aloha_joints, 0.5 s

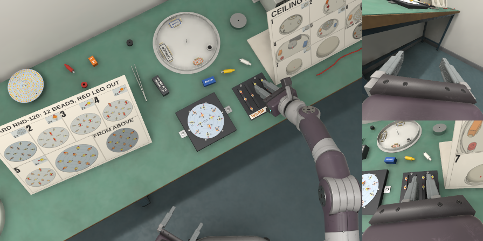R joints -4 46 11 73 87 24 74, 703 -53 850, 66 45 -61, 56 -83 0, 22. L joints 71 45 48 124 -91 -70 143, 289 205 738, 82 -51 -26, -53 -85 2, 94. Torso joints 543. Base. Camera 238 216 2218, 25 0 -97, -2 -100 0
[1.232, 0.782, 0.835, 2.157, -1.584, -1.228, 2.498, 1.00, -0.071, 0.802, 0.196, 1.268, 1.515, 0.412, 1.289, 0.23, 0.543, 0.000, 0.000, 0.000]

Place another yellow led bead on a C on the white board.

[1.233, 0.783, 0.835, 2.157, -1.585, -1.227, 2.498, 1.00, 0.021, 0.958, 0.104, 1.132, 1.291, 0.624, 1.362, 0.23, 0.543, 0.000, 0.000, 0.000]
